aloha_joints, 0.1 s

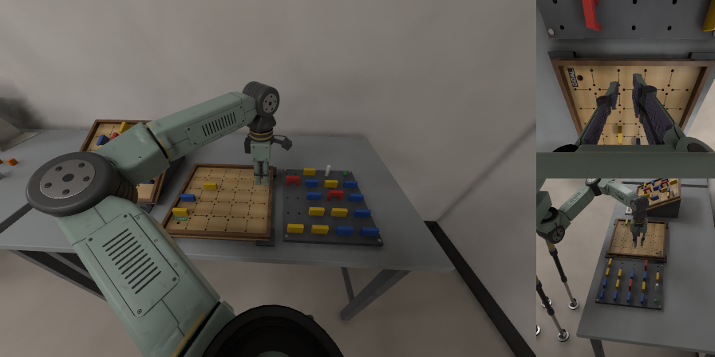R joints -61 108 79 105 70 96 43, 690 48 96, 0 0 -100, -100 0 0, 22. Torso joints 578. Base. Camera 240 5 495, 74 4 -67, 6 -100 0
[-1.071, 1.879, 1.372, 1.830, 1.224, 1.677, 0.759, 0.18, 0.578, 0.000, 0.000, 0.000]

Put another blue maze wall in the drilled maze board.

[-0.978, 1.897, 1.378, 1.850, 1.203, 1.656, 0.649, 0.18, 0.578, 0.000, 0.000, 0.000]
